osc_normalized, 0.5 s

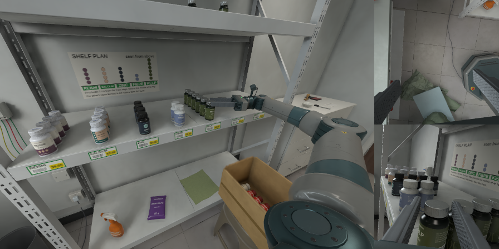R 580 -625 871, 68 73 0, 73 -68 1, 55. L 504 549 1105, 0 0 -100, 0 -100 0, 128. Base. Head -40 28. Camera 124 -60 1107, 68 -57 -46, -64 -77 0

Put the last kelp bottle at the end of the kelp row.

[-0.369, -0.181, 0.356, 0.003, 0.005, 0.001, -1.00, 0.000, 0.000, 0.000, 0.000, 0.000, 0.000, -1.00, 0.000, 0.000, 0.000, 0.000, 0.000]
